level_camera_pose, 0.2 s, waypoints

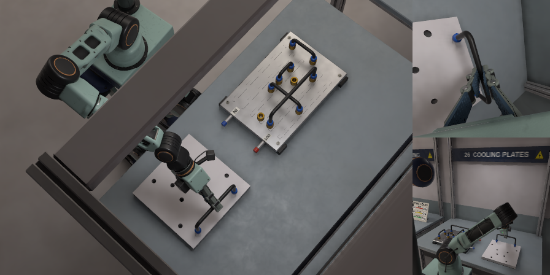R -85 1894 456, 42 82 -38, 60 -57 -56, 9. Base. Camera 1982, -6 94 33, 100 6 0
R479973364542582462560443444009 B500500500

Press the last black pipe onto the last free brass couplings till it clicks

R479967365542582462560443444000
